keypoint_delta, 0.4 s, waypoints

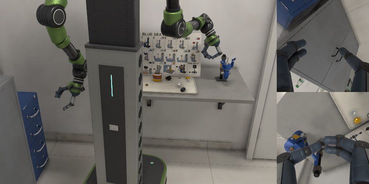R 448 630 1701, 5 100 -2, -80 5 59, 4, tips 0 -11 128, 12 10 130, -12 10 130. L -430 783 1432, -70 71 -5, 53 47 -70, 72, tips 0 45 145, 12 -44 146, -12 -44 146. Base. Camera 1567, 0 45 89, 100 0 0

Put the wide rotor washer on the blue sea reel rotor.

R578458479483499483508500490t500500499i500499499m500499499 L500500500503502497498498503t500500500i500500500m500500500
